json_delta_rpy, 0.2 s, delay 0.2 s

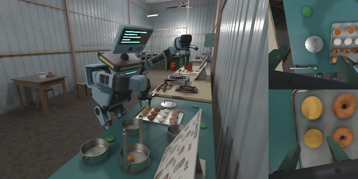R 321 -3 65, -6 12 -99, 90 43 -1, 60. L 498 307 371, 0 0 -100, 0 -100 0, 110. Base. Camera 986 -897 534, -63 72 -28, 76 65 -3

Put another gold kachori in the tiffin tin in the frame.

{"right": {"position": {"x": -0.2, "y": 0.3, "z": -12.1}, "grip": 0.60}}
